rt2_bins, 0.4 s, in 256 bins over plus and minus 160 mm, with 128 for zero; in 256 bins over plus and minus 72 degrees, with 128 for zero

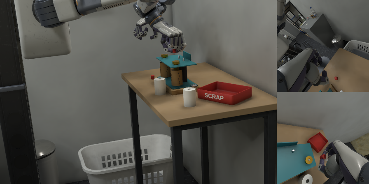R 533 -86 167, 3 -3 -100, 71 -70 5, 4, tips 18 33 106, 18 59 108, 6 45 62, -10 43 56, -22 42 51. L 499 229 178, 0 1 -100, 93 -37 -1, 22, tips 17 -21 106, 17 -73 108, 6 -43 74, -10 -40 66, -21 -39 59. Base. Camera -4 -1795 540, 21 94 -28, 97 -24 -8

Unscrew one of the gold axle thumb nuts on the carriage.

0 112 107 104 126 127 148 255 128 128 128 128 128 128 128 128 128 128 128 128 128 128 128 151 64 120 128 128 128 196 128 128 128 128 128 128 128 128 128 128 128 128 128 128 128 128 128 128
